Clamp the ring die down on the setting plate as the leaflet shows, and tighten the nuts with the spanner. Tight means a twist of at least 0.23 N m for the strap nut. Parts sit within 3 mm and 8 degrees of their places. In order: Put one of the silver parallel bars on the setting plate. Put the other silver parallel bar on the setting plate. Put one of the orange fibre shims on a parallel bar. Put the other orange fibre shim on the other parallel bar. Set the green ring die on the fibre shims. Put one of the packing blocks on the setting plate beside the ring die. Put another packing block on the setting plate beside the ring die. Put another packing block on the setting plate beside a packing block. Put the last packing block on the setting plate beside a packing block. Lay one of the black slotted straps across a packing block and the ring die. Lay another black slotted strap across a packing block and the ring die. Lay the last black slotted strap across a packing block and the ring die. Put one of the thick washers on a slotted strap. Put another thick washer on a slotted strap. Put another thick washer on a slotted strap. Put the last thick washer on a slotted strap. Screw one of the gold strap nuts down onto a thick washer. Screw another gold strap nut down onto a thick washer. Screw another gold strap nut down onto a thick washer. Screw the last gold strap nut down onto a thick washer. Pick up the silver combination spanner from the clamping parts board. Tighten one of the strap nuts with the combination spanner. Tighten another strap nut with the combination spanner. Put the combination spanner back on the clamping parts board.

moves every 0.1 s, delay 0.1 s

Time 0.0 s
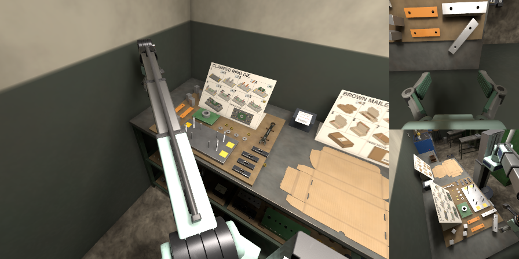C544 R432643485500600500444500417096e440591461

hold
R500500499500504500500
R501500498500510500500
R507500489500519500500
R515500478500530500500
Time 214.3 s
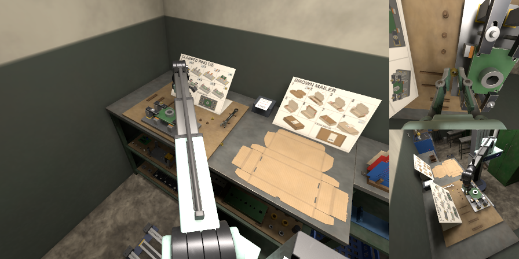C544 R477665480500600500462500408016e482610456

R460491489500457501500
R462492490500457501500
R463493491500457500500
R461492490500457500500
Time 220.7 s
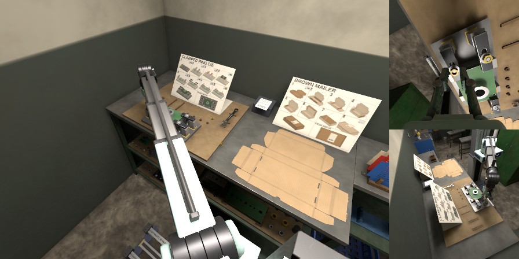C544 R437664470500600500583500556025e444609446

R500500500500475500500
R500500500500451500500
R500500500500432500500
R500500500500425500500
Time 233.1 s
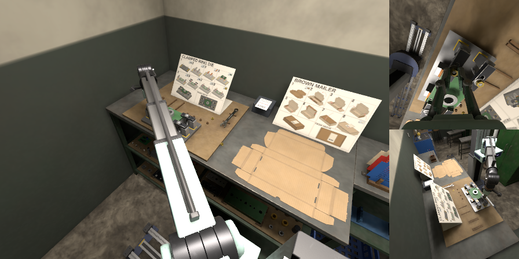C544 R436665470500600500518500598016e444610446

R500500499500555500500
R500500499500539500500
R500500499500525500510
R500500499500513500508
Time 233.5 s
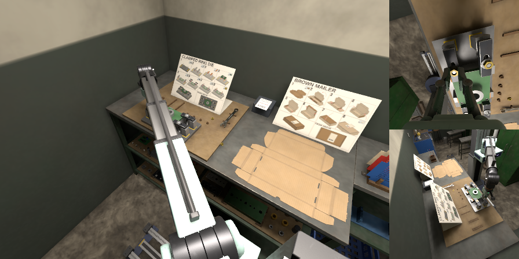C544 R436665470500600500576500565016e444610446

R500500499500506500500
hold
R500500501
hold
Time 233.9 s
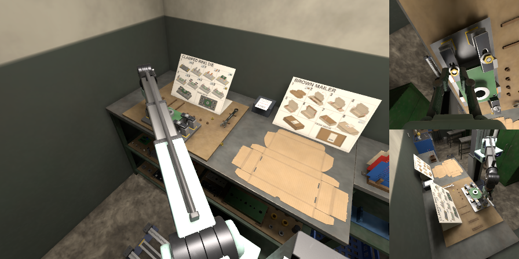C544 R437665470500600500583500556024e444610446

hold
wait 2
R500500500500475500500
R500500500500450500500
R500500500500431500500
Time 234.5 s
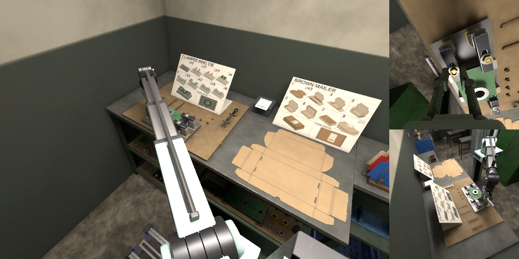C544 R437665470500600500580500561024e444610446

R500500500500425500500
R500500500500423500500
R500500500500423500500
R500500500500422500500
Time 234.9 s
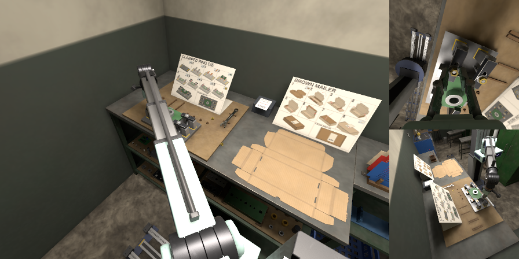C544 R437665470500600500511500599024e445610446

R500500500500422500500
R500500500500422500500
R500500500500422500500
R500500500500422499500
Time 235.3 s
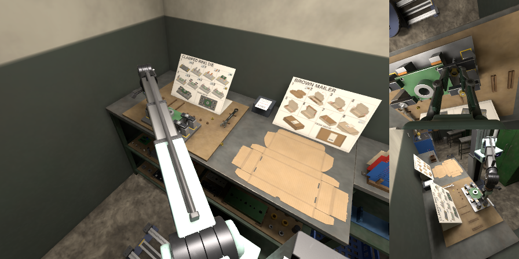C544 R437665470500600500429500571024e445610446

R500500500500422499500
R500500500500423499500
R500500500499423500500
R500500500499422500500
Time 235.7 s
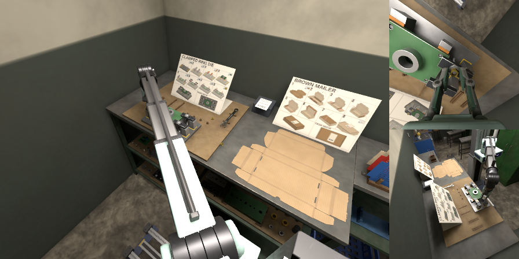C544 R437665470500600500401500489024e445610446

R500500500500422500500
R500500500500422500500
R500500500500422500500
R500500500500422500500
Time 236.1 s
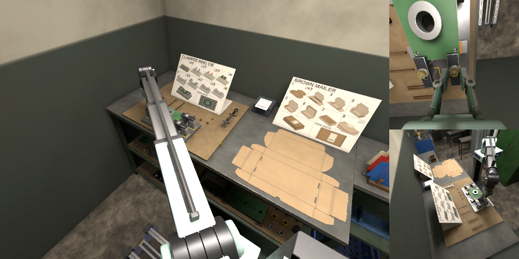C544 R437665470500600500446500416024e445610446

R500500500500422500500
R500500500500422500500
R500500500500424500500
R500500500500433500500
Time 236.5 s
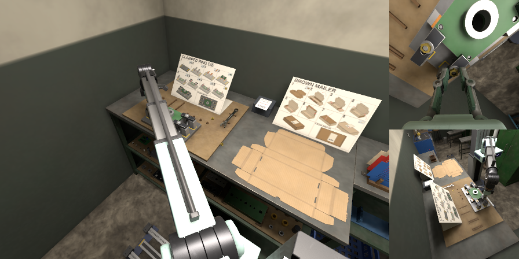C544 R437665470500600500532500405024e445610446

R500500500500445500500
R500500500500462500500
R500500500500475500487
hold
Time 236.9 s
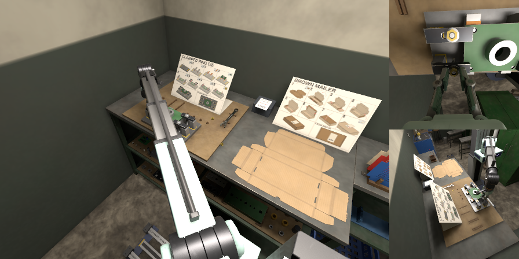C544 R437665470500600500584500446024e445610446

hold
hold
hold
hold
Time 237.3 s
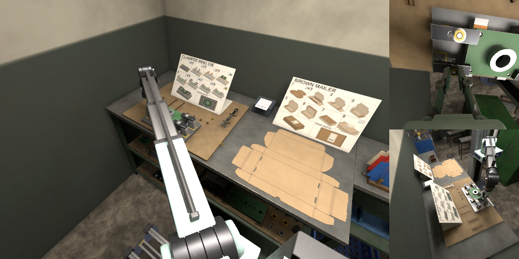C544 R437665470500600500590500456016e445610446

R500500499500524500494
R500500499500549500500
R500500499500568500500
R500500499500575500500
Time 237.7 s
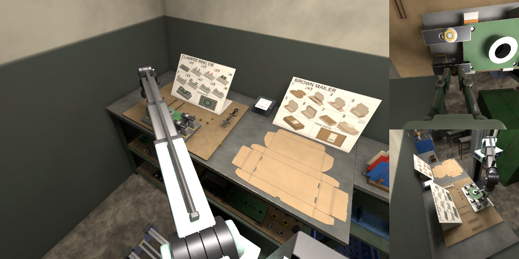C544 R437665470500600500571500430016e445610446

R500500499500577500500
R500500499500578500500
R500500499500578500500
R501500499500578500500
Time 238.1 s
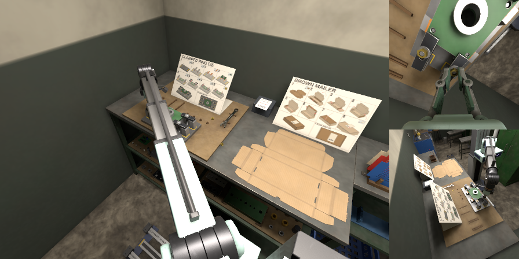C544 R436665470500600500491500400016e445610446

R501500499500578500500
R500500499500578500500
R500500499500578500500
R500500499500578500500
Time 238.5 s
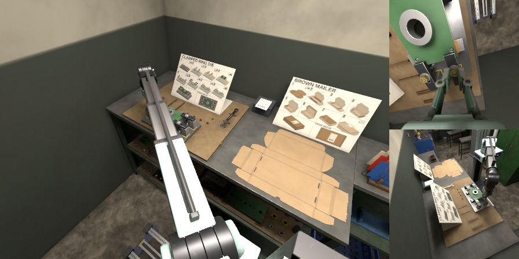C544 R437665470500600500417500444016e445610446

R500500499500578500500
R500500499500578500500
R500500499500578500500
R500500499500578501500
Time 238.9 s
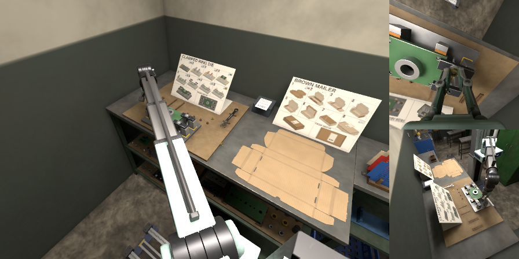C544 R436665470501600500405500530016e444610446

R500500499500578501500
R500500499500578500500
R500500499500578500500
R500500499500577500500
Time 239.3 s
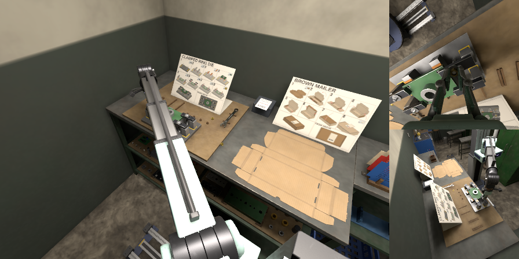C544 R436665470500600500464500593016e444610446

R500500499500577500500
R500500499500576500500
R500500499500567500500
R500500499500555500500
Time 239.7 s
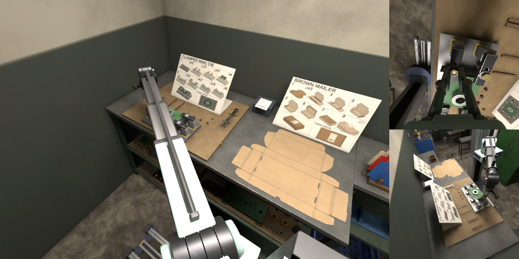C544 R437665470500600500549500587016e444610446

R500500499500539500500
R500500499500525500510
R500500499500513500508
hold
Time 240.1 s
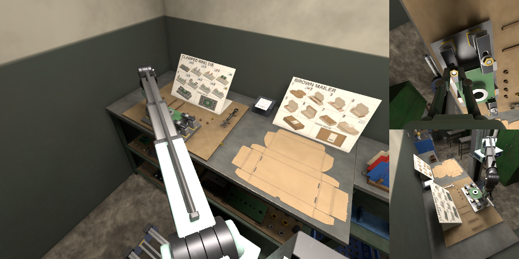C544 R437665470500600500581500558016e444610446

hold
hold
hold
hold
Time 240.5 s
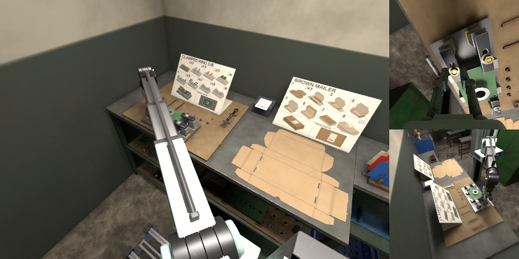C544 R437665470500600500583500556026e444610446

hold
hold
hold
R500500500500475500500
R500500500500451500500
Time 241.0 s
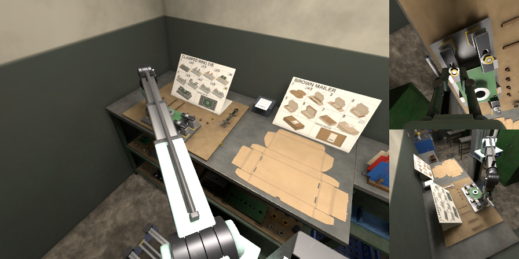C544 R437665470500600500582500557024e444610446

R500500500500432500500
R500500500500425500500
R500500500500423500500
R500500500500422500500
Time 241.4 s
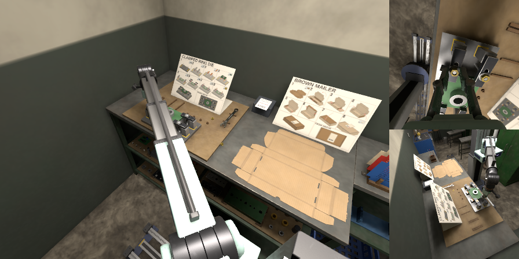C544 R436665470500600500522500598024e444610446

R500500500500422500500
R500500500500422500500
R500500500500422500500
R500500501500422500500
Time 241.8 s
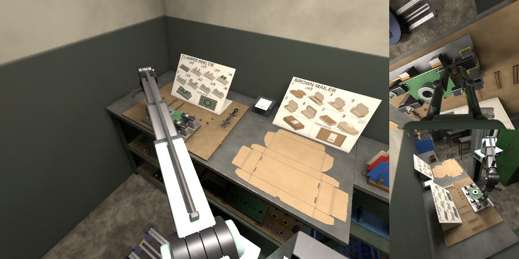C544 R437665470500600500437500578024e445610446

R500500501500422500500
R500500500500422500500
R500500500500423500500
R500500500500423499500
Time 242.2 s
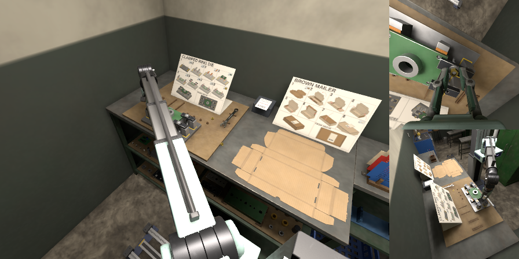C544 R437665470500600500400500500024e445610446

R500500500500422499500
R500500500500422500500
R500500500500422500500
R500500500500422500500
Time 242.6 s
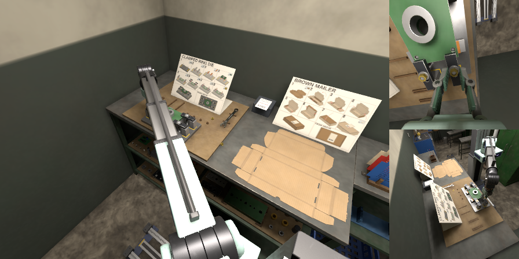C544 R437665470500600500437500422024e445610446

R500500500500422500500
R500500500500422500500
R500500500500422500500
R500500500500424500500
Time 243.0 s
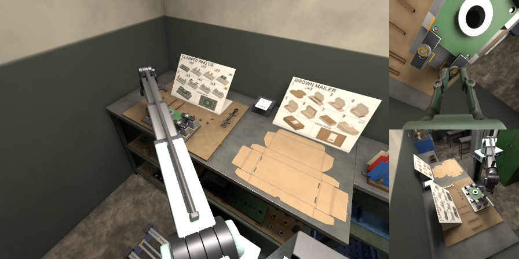C544 R437665470500600500521500402024e445610446

R500500500500433500500
R500500500500445500500
R500500500500462500500
R500500500500475500488
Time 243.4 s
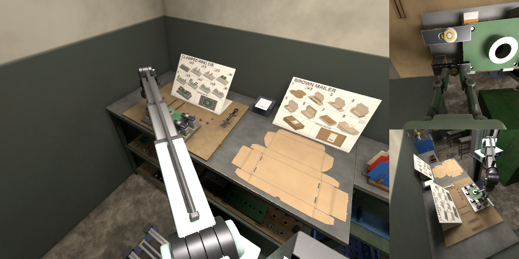C544 R437665470500600500582500442024e445610446

hold
hold
hold
hold
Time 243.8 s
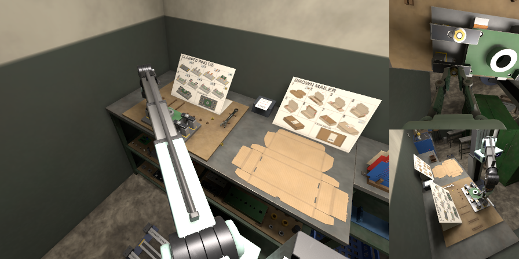C544 R436665470500600500590500456016e445610447

hold
R500500500500500500494
hold
hold
R500500500500525500500
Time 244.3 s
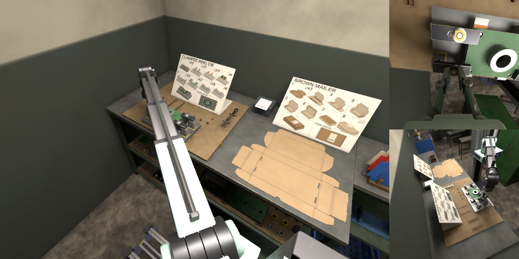C544 R436665470500600500590500456016e445610446

R500500500500549500500
R500500500500568500500
R501500500500575500500
R501500500500577500500
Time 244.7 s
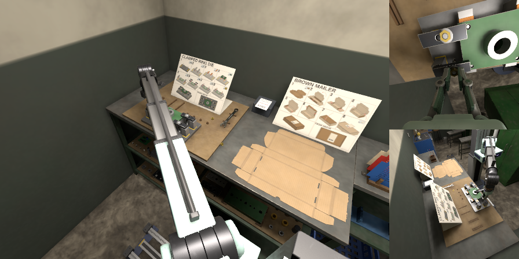C544 R436665470500600500563500423016e445610446

R501500499500578500500
R500500499500578500500
R500500499500578500500
R500500499500578500500
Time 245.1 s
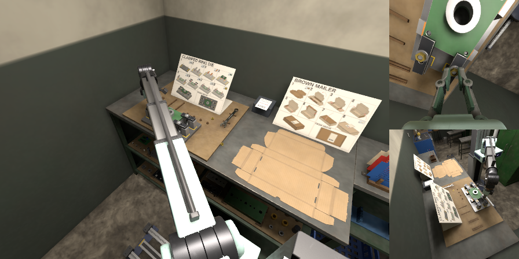C544 R437666470500600500480500402016e445610446

R501500499500578500500
R501500499499578500500
R501500499499578500500
R500500499499578500500
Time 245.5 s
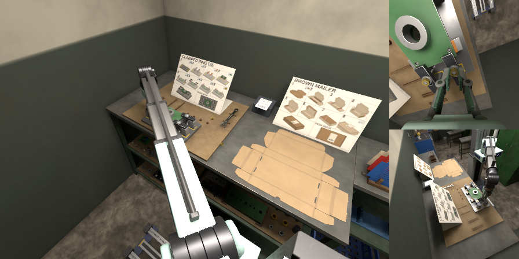C544 R437666470500600501411500454016e445610446

R500500499500578500500
R500500499500577500500
R500500499500577500500
R500500499500578500500
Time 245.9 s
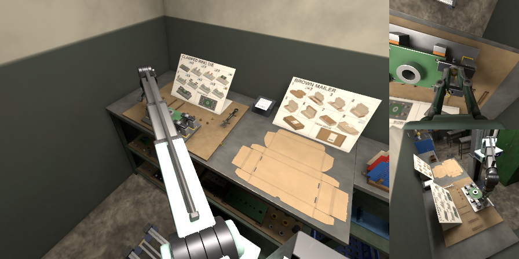C544 R437666470500600500409500541016e445611446

R500500499500578500500
R500500499500578500500
R500500499500578500500
R500500499500578500500
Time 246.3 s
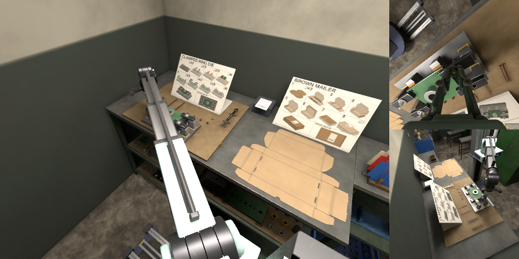C544 R437666470500600500474500597016e444611446

R500500499500576500500
R500500499500567500500
R500500499500555500500
R500500500500539500500
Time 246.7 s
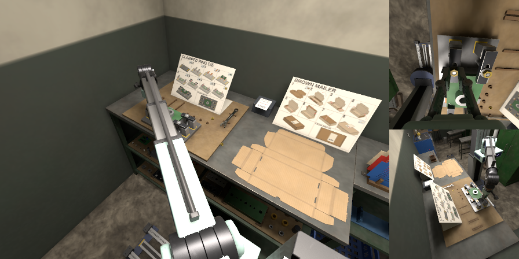C544 R437666470500600500557500582016e444611446

R500500500500525500510
R500499500500513500508
hold
hold
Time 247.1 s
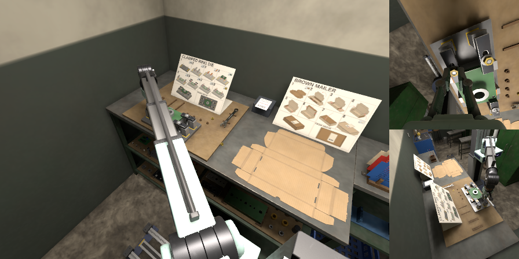C544 R437666470500600500582500557017e444611446

R500500500
hold
hold
R500500500500475500500
R500500500500450500500
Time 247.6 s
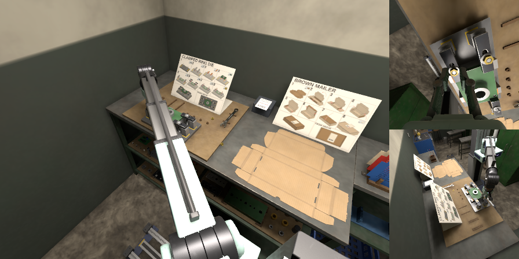C544 R437666470500600500582500557024e444611446

R500500500500431500500
R500500500500425500500
R500500500500423500500
R500500500500423500500
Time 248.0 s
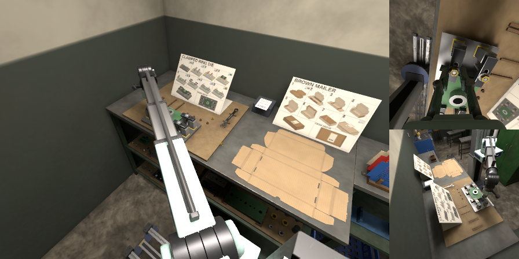C544 R437666470500600500522500598024e444611446

R500500500500422500500
R500500500500422500500
R500500500500422500500
R500500500500422500500
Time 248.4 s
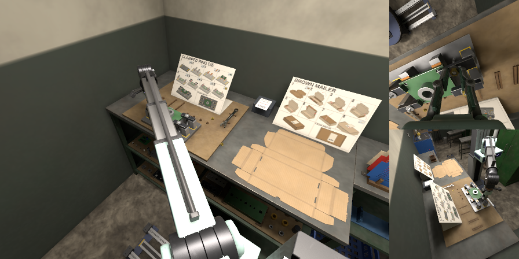C544 R437666470500600500437500578024e445611446

R500500500500422500500
R500500500500422500500
R500500500500422500500
R500500500500423499500
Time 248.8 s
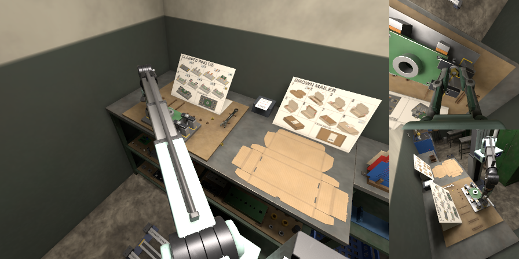C544 R437666470500600500400500500024e445611446

R500500500500423499500
R500500500500422499500
R500500500500422500500
R500500500500422500500
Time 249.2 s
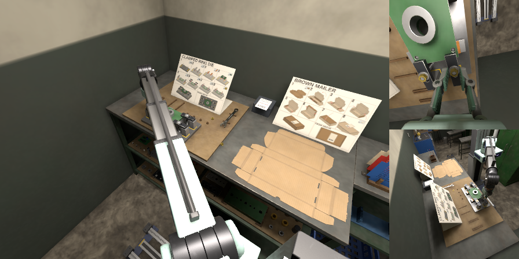C544 R437666470500600500437500422024e445611446

R500500500500422500500
R500500500500422500500
R500500500500422500500
R500500500500424500500
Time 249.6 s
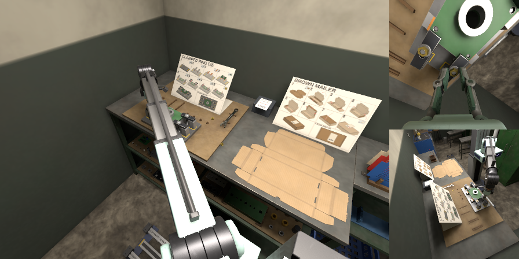C544 R437666470500600500521500402024e445611446

R500500500500433500500
R500500500500445500500
R500500500500462500500
R500500500500475500487
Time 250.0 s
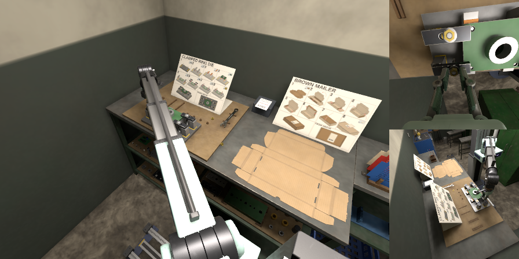C544 R437666470500600500582500442024e445611446

hold
hold
hold
hold
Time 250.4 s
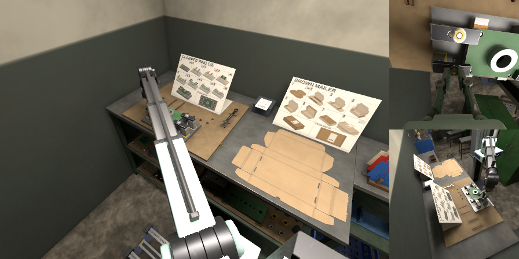C544 R436666470500600500590500456016e445611446

hold
R500500499500500500494
hold
hold
R500500500500524500500
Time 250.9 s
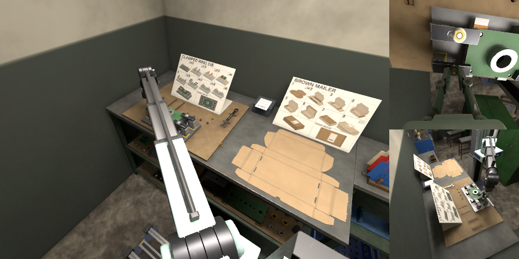C544 R437666470500600500590500456016e445611446

R500500500500549500500
R500500500500568500500
R500500499500575500500
R500500499500576500500
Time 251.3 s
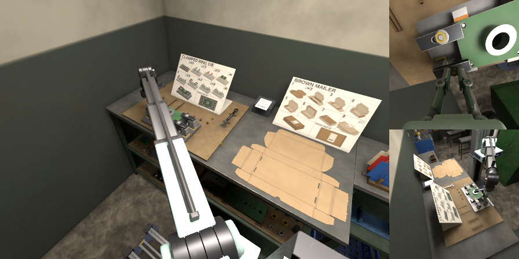C544 R436666470500600500555500416016e445611446

R500500499500577500500
R500500499500577500500
R500500499500577500500
R501500499500577500500
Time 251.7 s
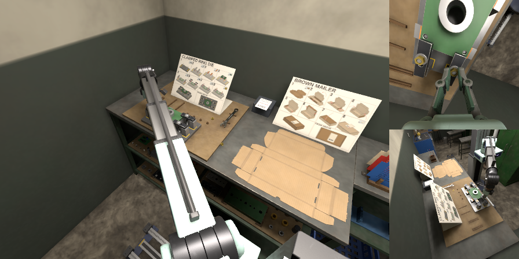C544 R436666470500600500470501405016e445611446

R501500499500578500500
R500500499500578500500
R500500499500578500500
R500500499500577501500
